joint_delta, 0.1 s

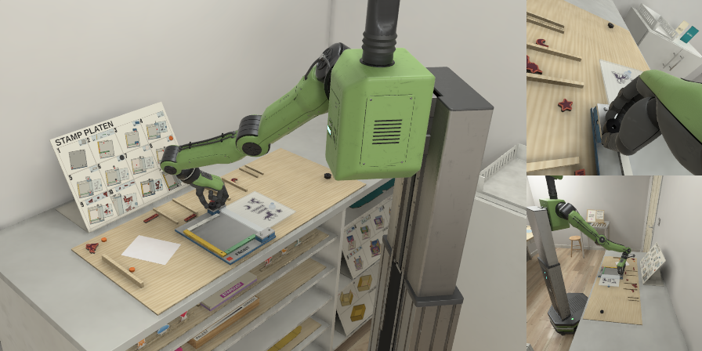R joints 32 29 31 -100 147, 368 -508 49, -5 -8 -100, -98 -17 6, 18, tips 16 30 124, 23 63 125, 6 64 125, -11 43 56. Torso joints 856. Base. Camera 425 1130 1067, -11 -87 -49, -99 12 2

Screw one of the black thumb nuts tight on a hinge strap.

R481500533490495485t500505498i500499499m500498499r500500500 B500500500
